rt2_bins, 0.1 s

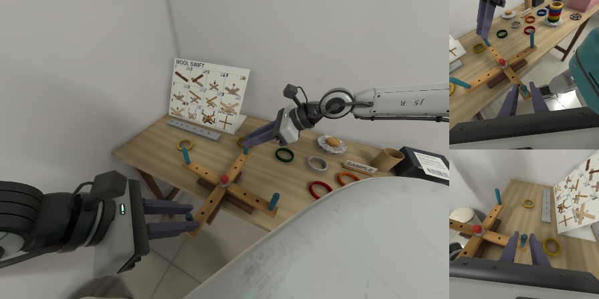R 427 -314 139, 58 43 -69, 59 -80 0, 30. L 291 -42 138, -4 -64 -77, -100 6 0, 30. Base. Head -32 45. Camera 140 -43 486, 60 -37 -71, -52 -85 0

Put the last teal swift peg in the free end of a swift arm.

0 125 126 132 128 128 128 195 128 132 133 128 128 128 195 128 128 128 128 128
